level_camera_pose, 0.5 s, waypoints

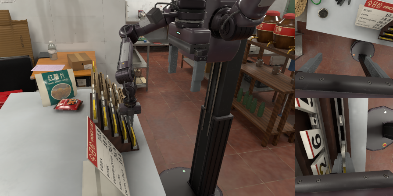R -73 680 1006, 0 100 0, 97 0 23, 7. L 94 196 503, 0 100 0, -34 0 94, 110. Base. Camera 743, 2 46 89, 100 -3 0
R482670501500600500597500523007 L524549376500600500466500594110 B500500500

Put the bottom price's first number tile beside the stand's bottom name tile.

R482670501500600500597500524019
